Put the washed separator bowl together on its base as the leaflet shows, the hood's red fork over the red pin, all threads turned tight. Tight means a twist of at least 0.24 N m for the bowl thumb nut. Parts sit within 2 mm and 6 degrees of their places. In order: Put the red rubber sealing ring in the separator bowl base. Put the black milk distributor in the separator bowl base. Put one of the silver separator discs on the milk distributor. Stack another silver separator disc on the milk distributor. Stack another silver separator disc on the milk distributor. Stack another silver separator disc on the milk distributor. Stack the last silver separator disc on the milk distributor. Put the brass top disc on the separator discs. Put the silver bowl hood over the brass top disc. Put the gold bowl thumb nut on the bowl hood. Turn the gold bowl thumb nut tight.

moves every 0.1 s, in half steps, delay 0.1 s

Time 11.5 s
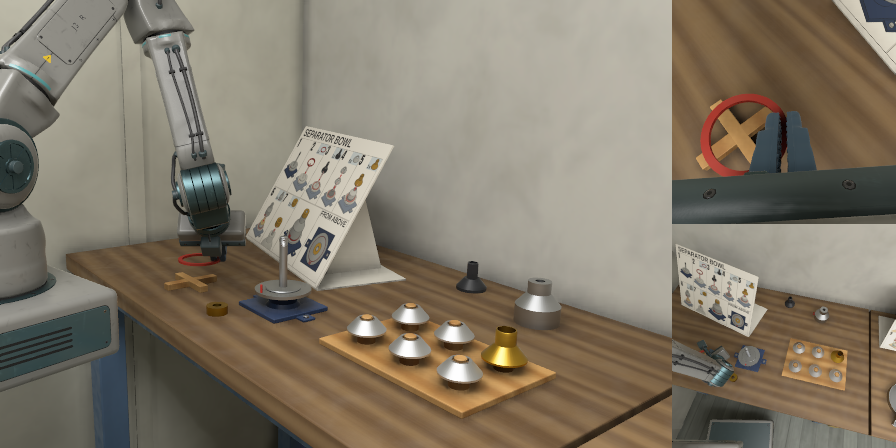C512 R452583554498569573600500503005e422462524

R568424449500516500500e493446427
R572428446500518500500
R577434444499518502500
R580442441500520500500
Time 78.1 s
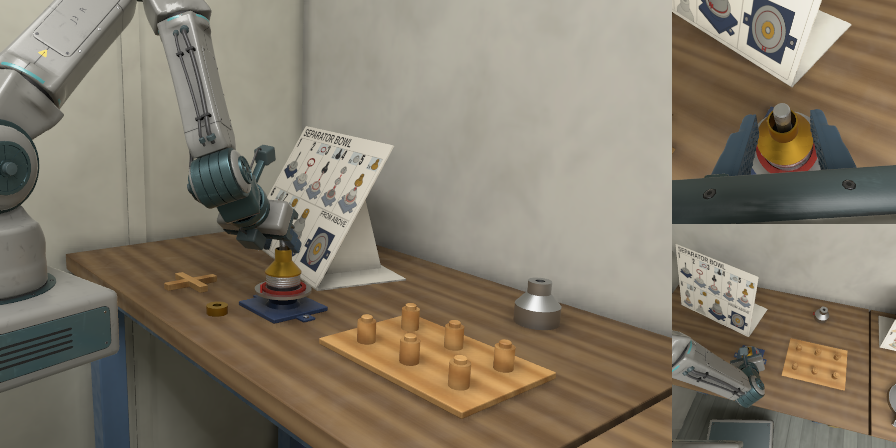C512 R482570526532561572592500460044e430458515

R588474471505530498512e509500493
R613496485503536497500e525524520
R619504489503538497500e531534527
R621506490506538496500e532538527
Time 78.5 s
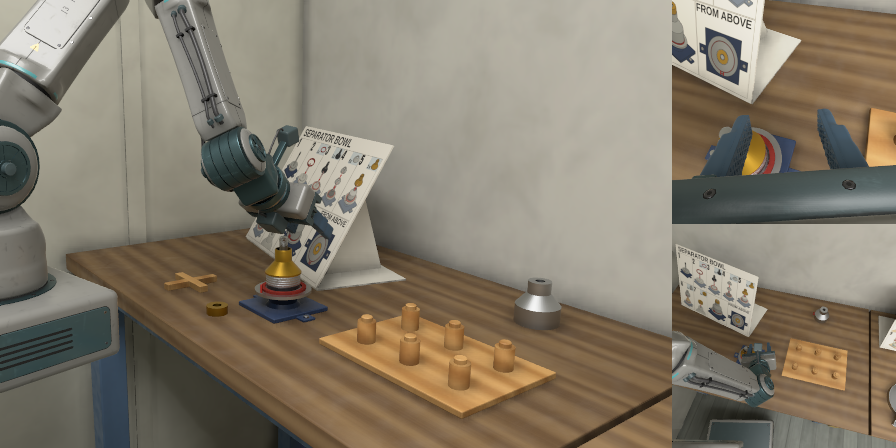C512 R497563520546559567583500444056e430456511

R621508492506538496500e531540527
R619508491504536495500e533542525
R617508491504534495500
R617514491504530495500
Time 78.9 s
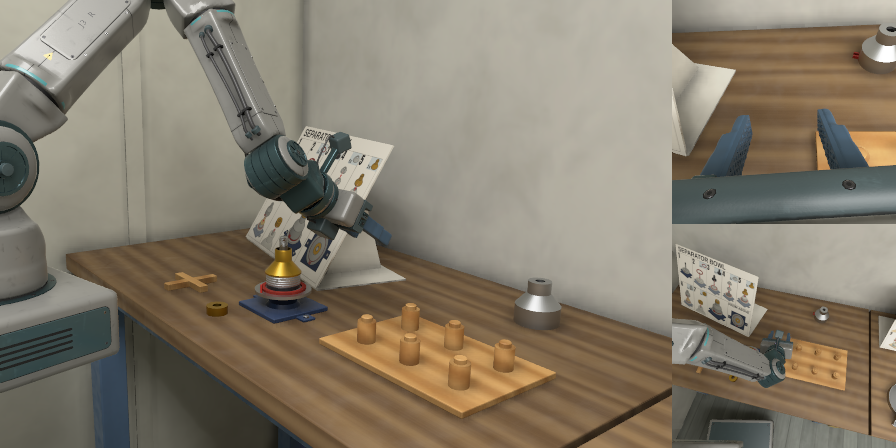C512 R524565517565555553563500423056e439466517

R616518493501524496500
R614524494501516496500
R611528495501510498500e559564503
R609530494501508498500
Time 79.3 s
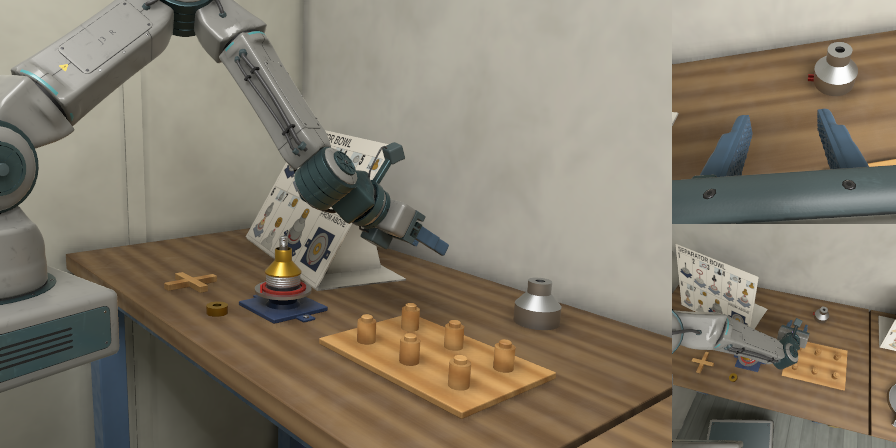C512 R548569516573552544551500414056e450477518

R608530496501506498500
R607530495501506498500
R598530494
R576524497500504500500
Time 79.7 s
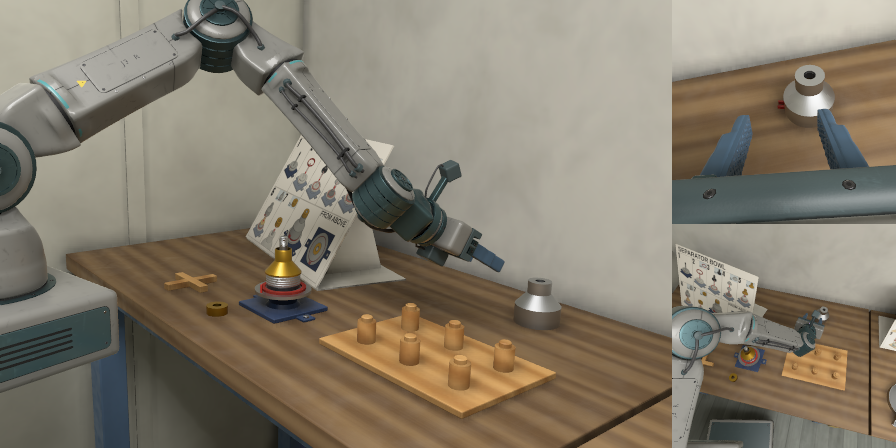C512 R570575514575552541548500412056e462489514

R552516498
R527508502
hold
R500502500
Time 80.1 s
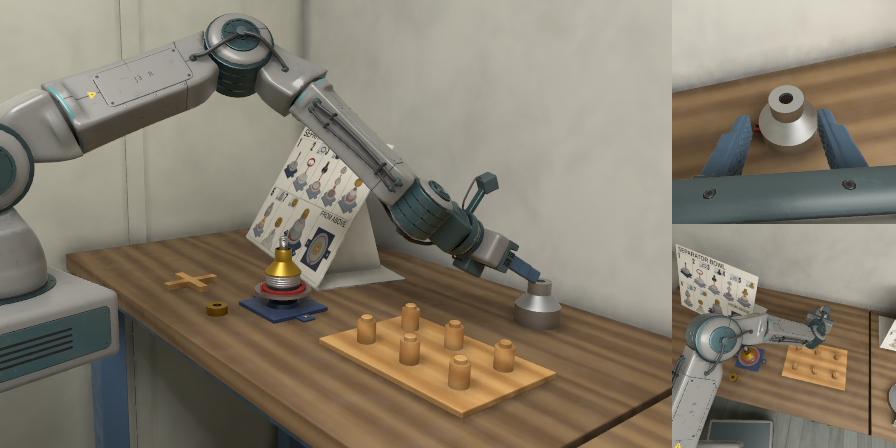C512 R579577514576552540546501411056e466494511

hold
hold
R513504505498502499500
R525508512498504499500
R543516521500506500500e514538503
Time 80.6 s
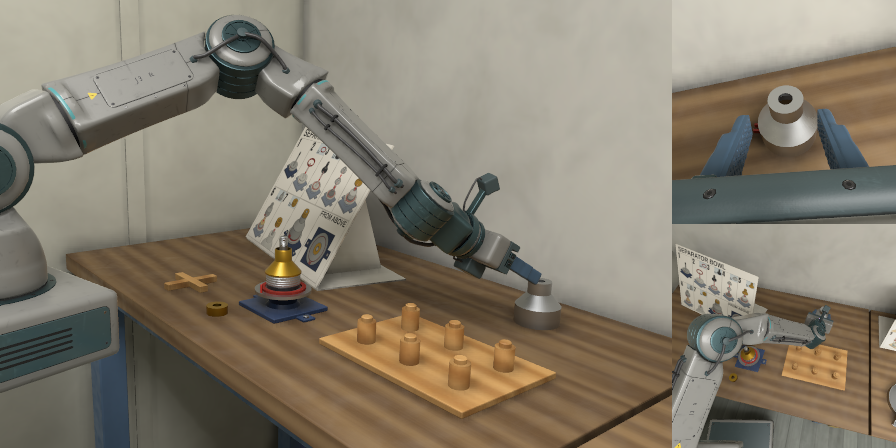C512 R580578515576552539546500411056e467496511

R550522525500508500500
R539530521
R521530512
R507520503
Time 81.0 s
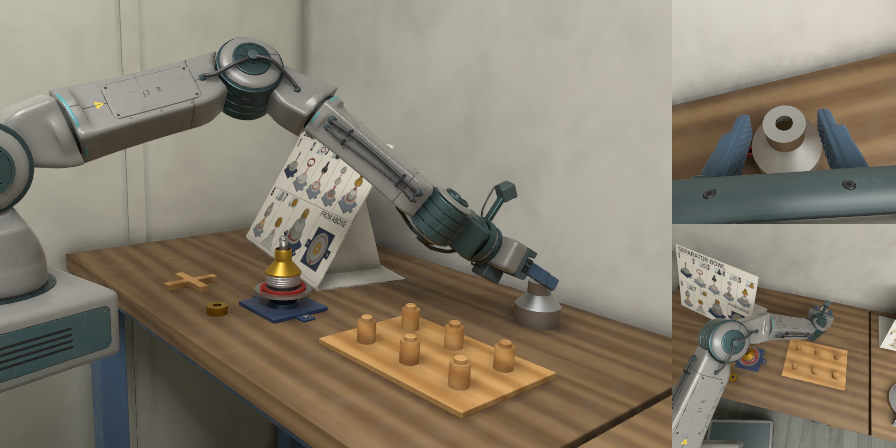C512 R589583519578552536542500409056e471504511

hold
hold
R498498499500502500473
hold
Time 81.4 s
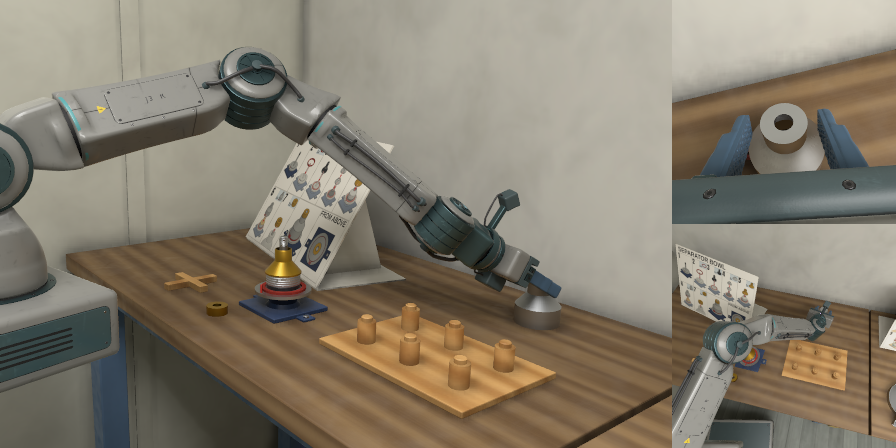C512 R589585519578552536542500409056e471505511

hold
R500500500
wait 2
R497482501500498500500
R489464502500494500500
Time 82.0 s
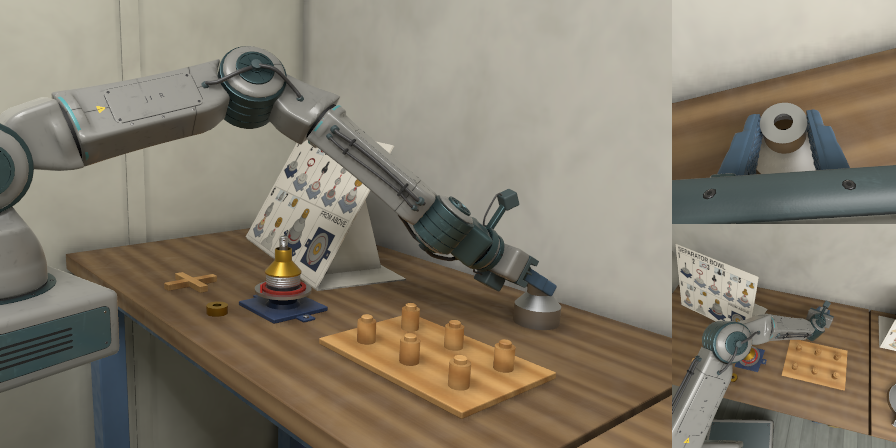C512 R589584519578552535542500409037e471504511

R459444506501478498500
R424440510501462498500
R403436515500450500500e475426488
R393436517500444500500e474430484
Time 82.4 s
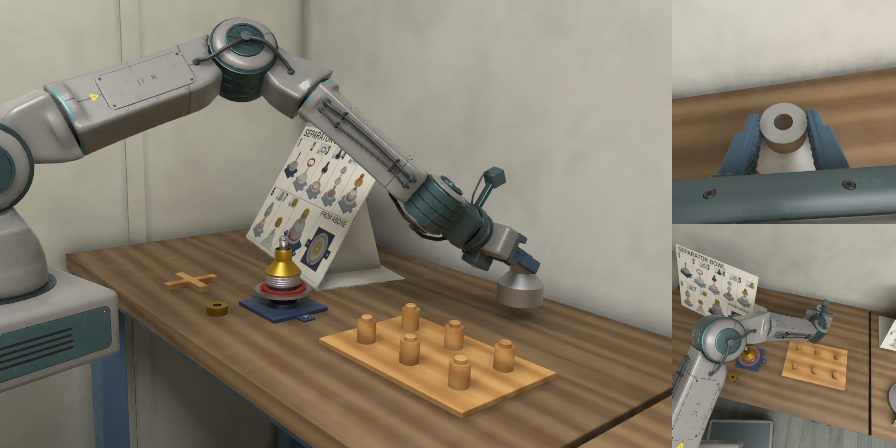C512 R576572521568551552561500421037e466491510

R391436517500444500500e475434480
R390436514500444500500e474438477
R388438513500442500500e476444478
R386442514500442500500e475450480
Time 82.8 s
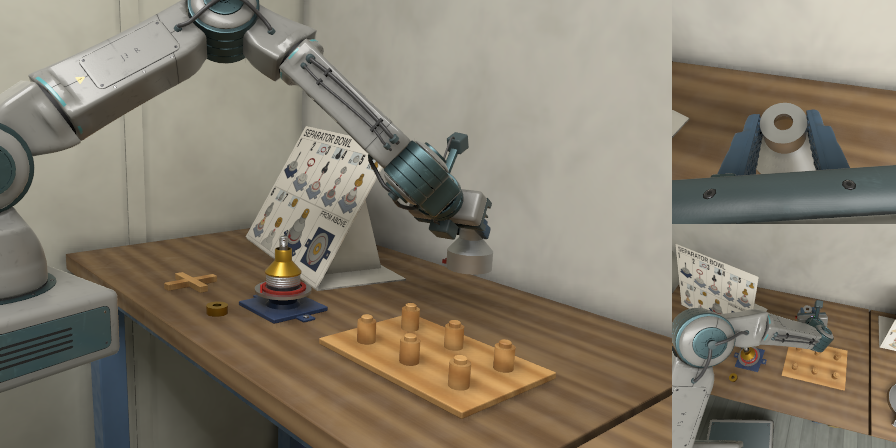C512 R557561524547552572584500445037e462481507

R384446514500440500500e477456483
R380450512500438500500e475462486
R374458510500438500500
R372466510500436500500
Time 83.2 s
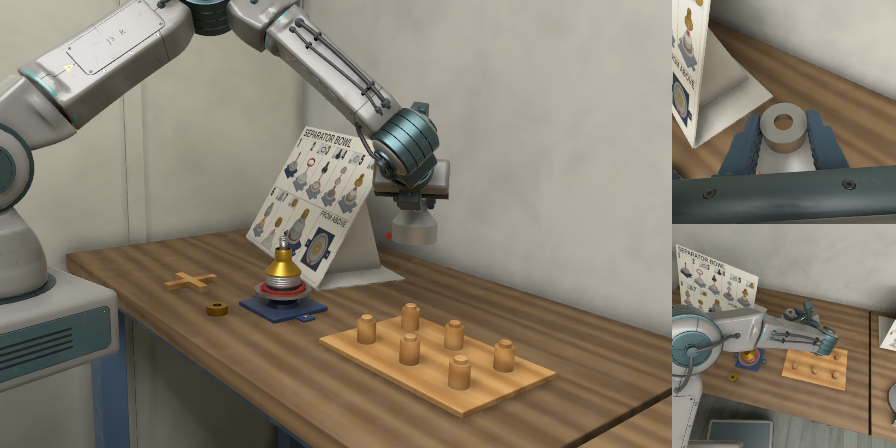C512 R531550527510552585599500488037e456470503

R371476509500434500500
R369484508500434500500e480484507
R367494507499434502500e479488516
R367500506499434502500e479484505
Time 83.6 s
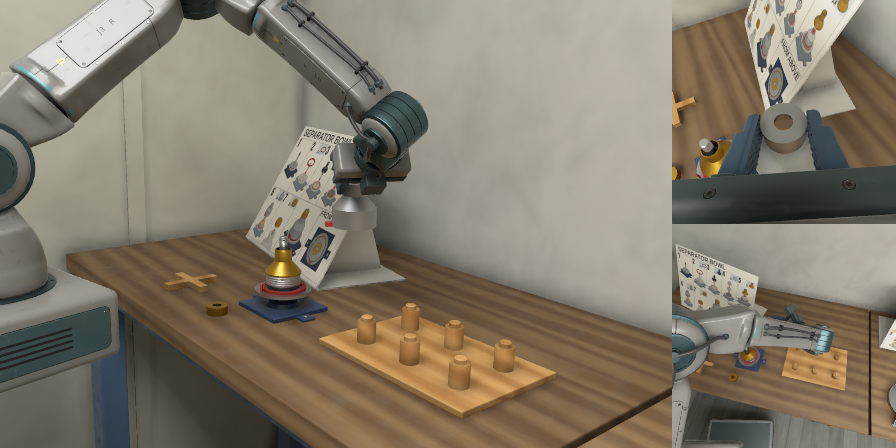C512 R505546529472552581595500533037e451466504

R375506502500434500500e480482497
R387514500500440500500e483488504
R425534501500460500500
R465556502500480500500
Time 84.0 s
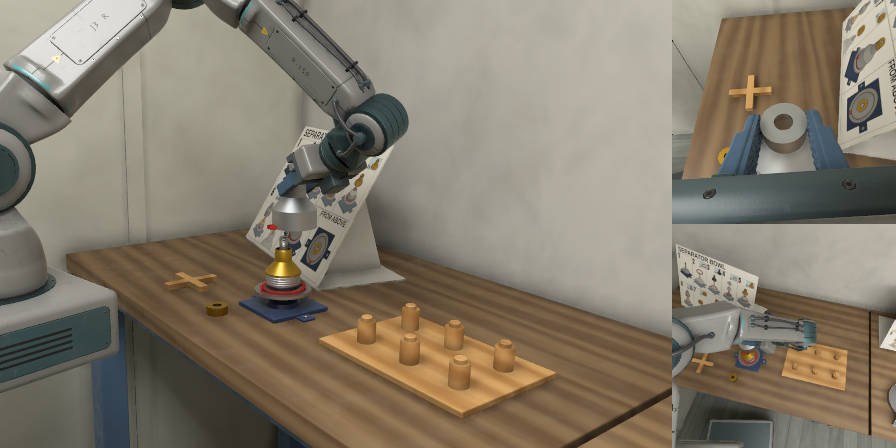C512 R484548529445552565577500564037e448463504

R492572499
R498574499
R500566500
R502552501
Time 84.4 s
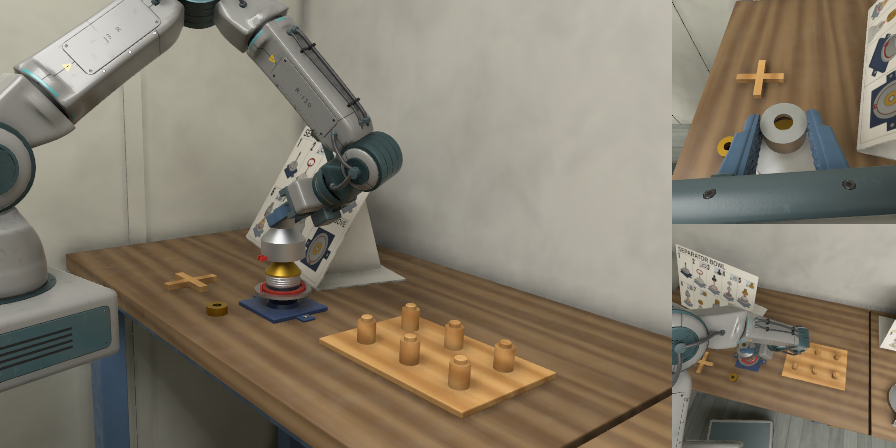C512 R481562529442552563573500568038e452470507

R500528500
hold
hold
hold
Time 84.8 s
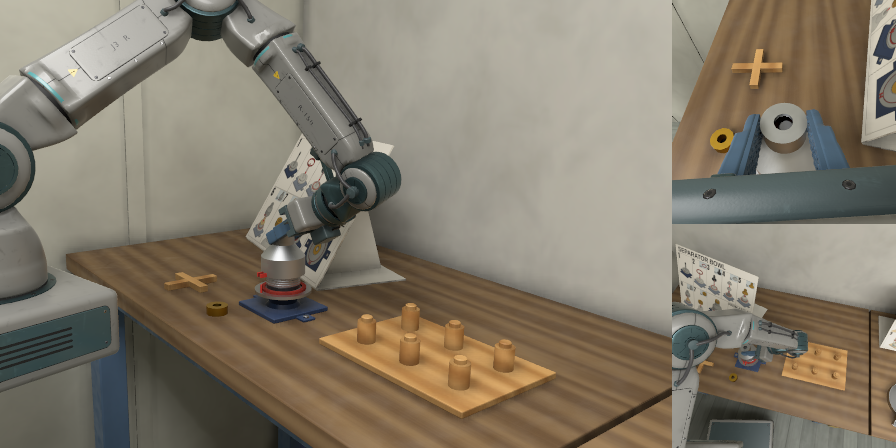C512 R481568529442552563573500568037e455474508

hold
R502506501
R504512501e507516509
R504518501
R502518501
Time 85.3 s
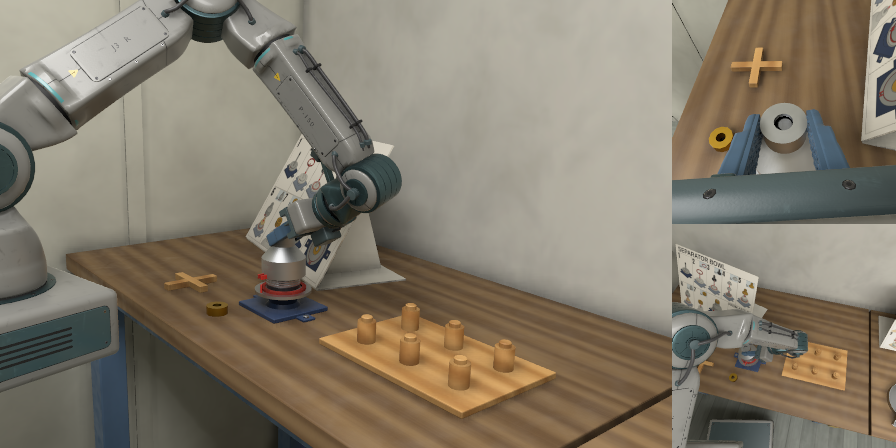C512 R482569530442552563573500568037e456476510

R500520500
R500518500
R501512498
hold
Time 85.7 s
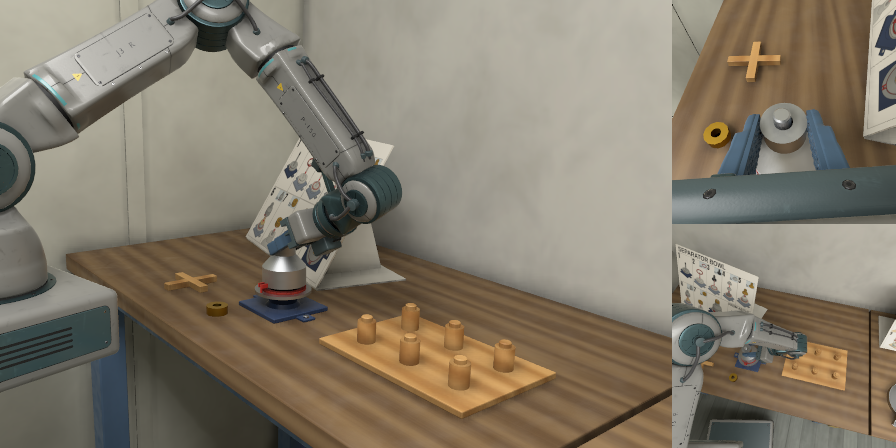C512 R482573530442552563573500568037e457478510

hold
hold
R500500500500498500516
hold
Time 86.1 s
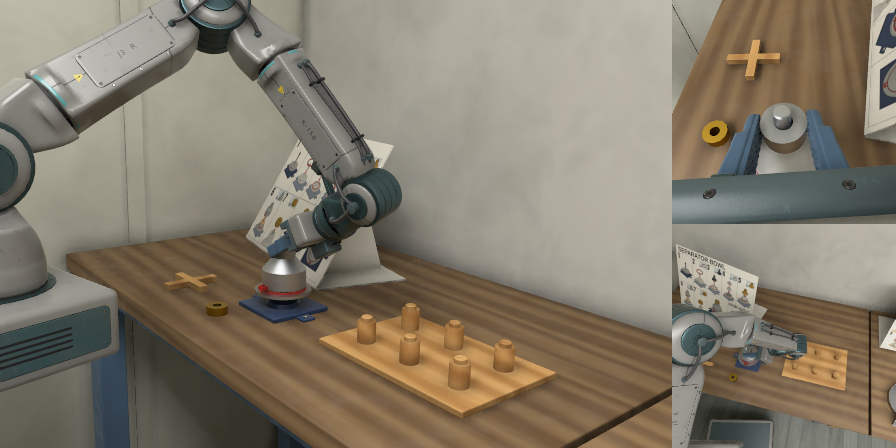C512 R482573530442552563573500568054e458478510

hold
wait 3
R500482500
R498464499
R493448495496490494500
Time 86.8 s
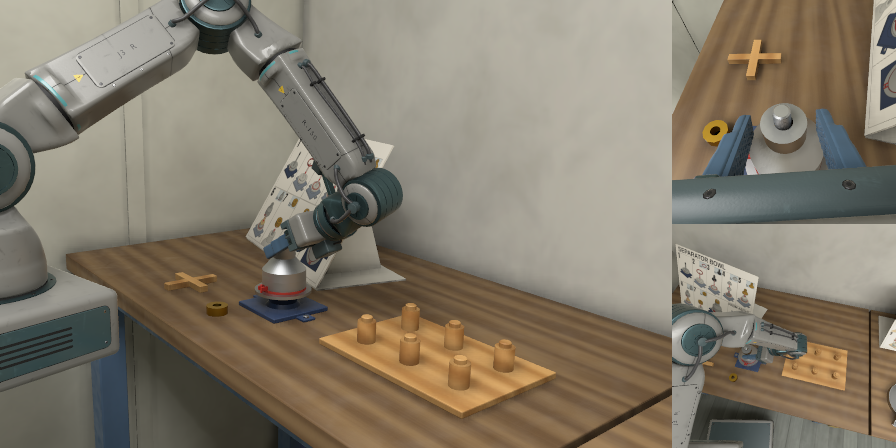C512 R482571530441552562573500568053e457476509

R488446493489476489500
R482466491484460481500
R478494485481450476500
R478516485483446472500e456490537
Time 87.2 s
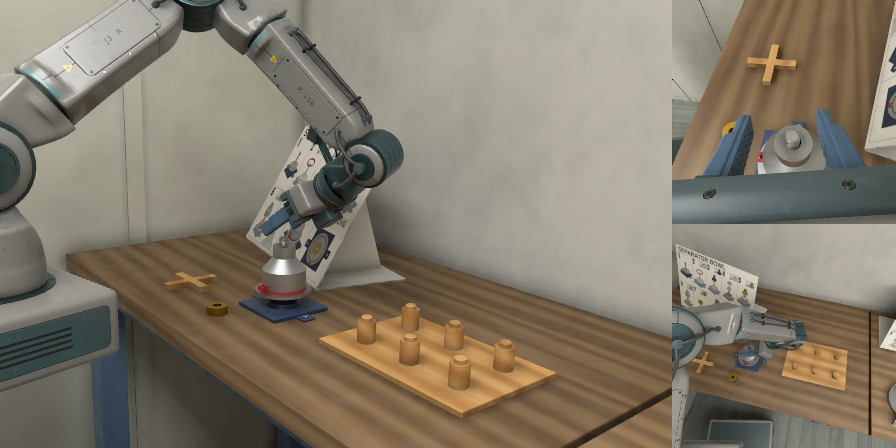C512 R479563528436562546558499581053e449469512

R480522486486446469500
R480524486489444468500
R482524485491444467500
R482524487494446466500
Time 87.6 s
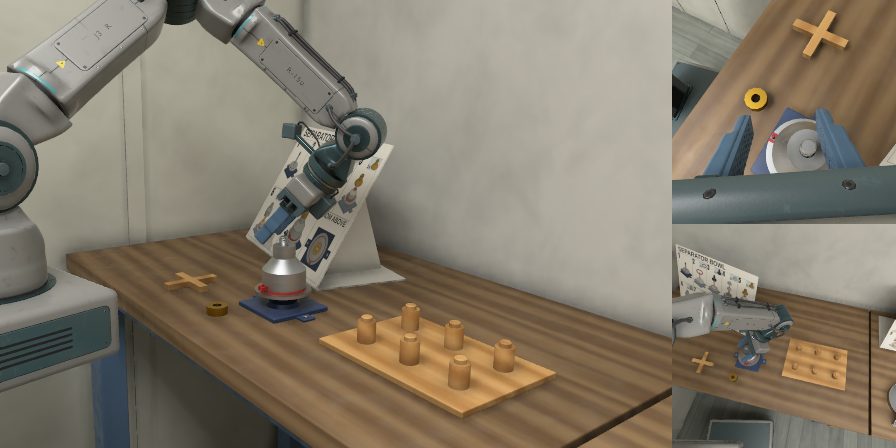C512 R475567525440578515522499597053e439466518

R483524489496446464500
R480526490500446466500
R482528491504444467500e440472507
R479530492508444467500
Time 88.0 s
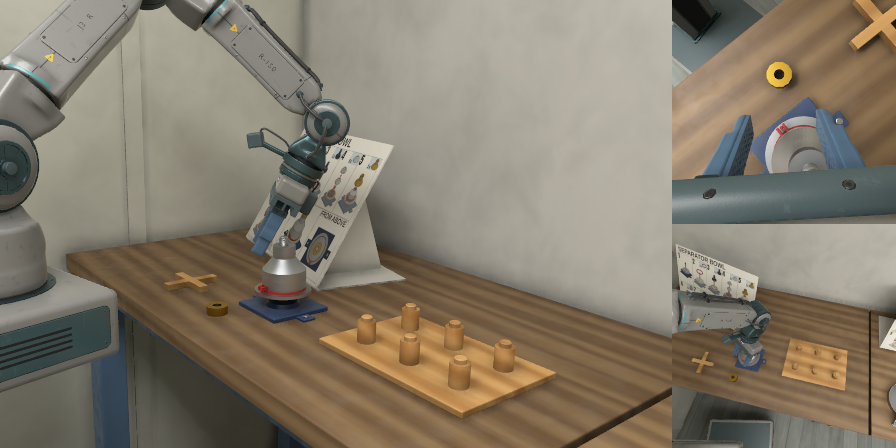C512 R471573523459591494484499599053e427461520

R477532493510446467500
R472534494514446469500
R467540496516446470500
R456548496519450473500
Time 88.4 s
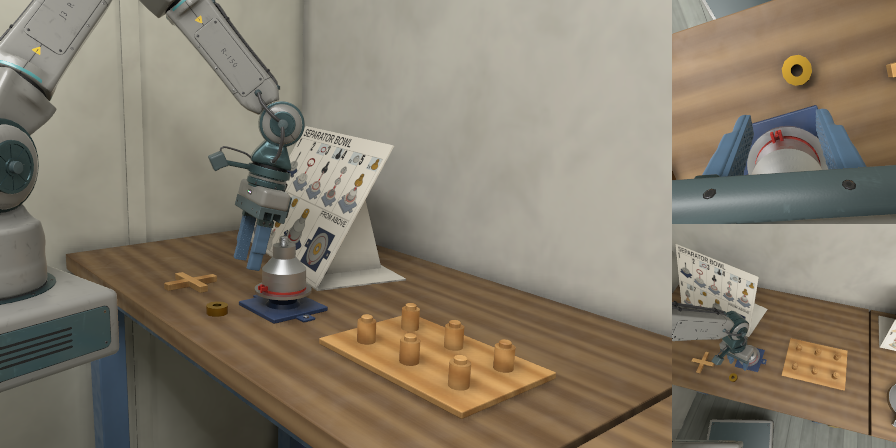C512 R467578521480598490452499587053e420456518

R448552495519454477500
R455544494515468484500
R465532495508482490500
R482516497504492495500
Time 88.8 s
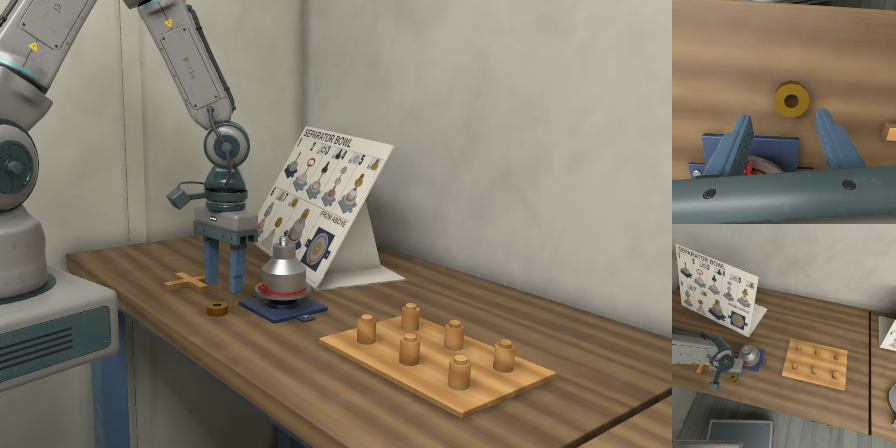C512 R457589520499600499426500567053e419451511

hold
R500500500
hold
hold
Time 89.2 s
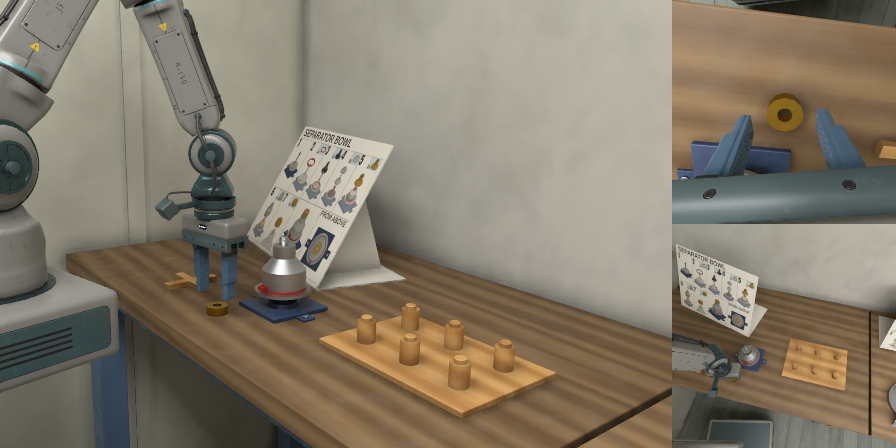C512 R455590520500600500424500565053e420451510

hold
R502502501500506500500
R502506501500514500500
R501512503500524500500
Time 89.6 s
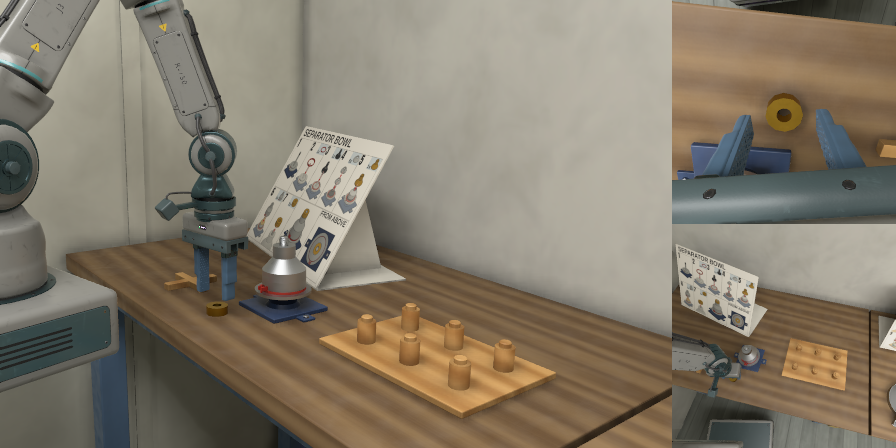C512 R455591520500600500427500568053e420451511

R501516503500530500500
R503518503500532500500
R504520501500528500500
R502524501502522501500
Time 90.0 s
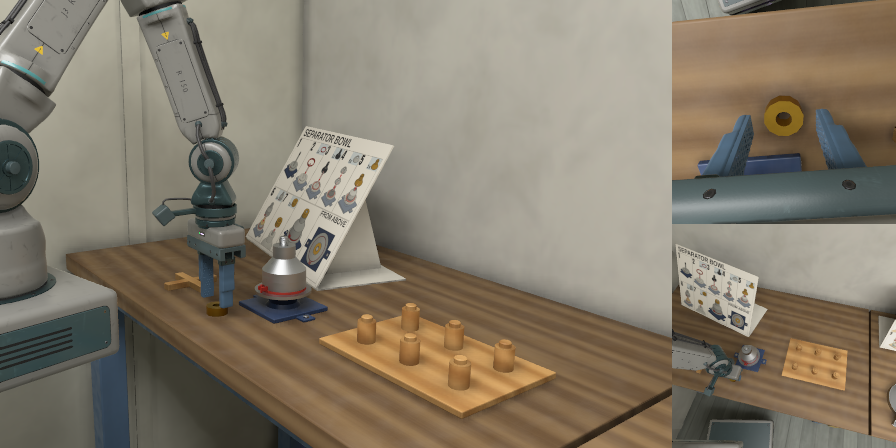C512 R456594520500600500443500582053e422454514

R500526500502516501500
R500518500
hold
hold
